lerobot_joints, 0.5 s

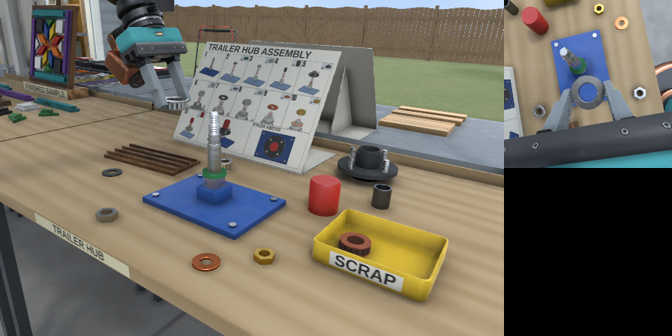R joints 11 -14 112 -27 76 -100, 514 -187 194, 3 -46 -89, -100 -7 0, 46. Base. Camera 77 -719 325, 73 58 -36, 63 -77 3
{"j1.pos": 10.8, "j2.pos": -13.7, "j3.pos": 112.0, "j4.pos": -27.2, "j5.pos": 75.9, "j6.pos": -99.6, "grip.pos": 42, "forward.pos": 0.0, "left.pos": 0.0, "turn_left.pos": 0.0}

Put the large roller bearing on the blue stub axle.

{"j1.pos": 17.5, "j2.pos": -9.4, "j3.pos": 107.2, "j4.pos": -27.1, "j5.pos": 73.0, "j6.pos": -105.7, "grip.pos": 33, "forward.pos": 0.0, "left.pos": 0.0, "turn_left.pos": 0.0}
